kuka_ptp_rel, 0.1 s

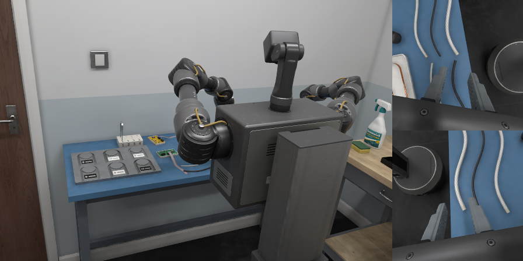R joints 106 58 -131 76 -57 46 -165, 508 -462 104, -7 53 -85, 99 13 0, 36. L joints 109 -11 -119 78 -38 24 -106, 518 -148 151, -2 -35 -94, -90 41 -13, 36. Torso joints 762. Base. Camera -722 644 810, 83 -40 -39, -40 -91 6

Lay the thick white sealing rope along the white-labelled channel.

R: PTP_REL {A1 -0.35, A2 -0.18, A3 -0.14, A4 -0.19, A5 0.29, A6 -0.13, A7 -0.36}
L: PTP_REL {A1 -1.45, A2 -0.27, A3 0.72, A4 -0.10, A5 -0.14, A6 -2.54, A7 3.27}
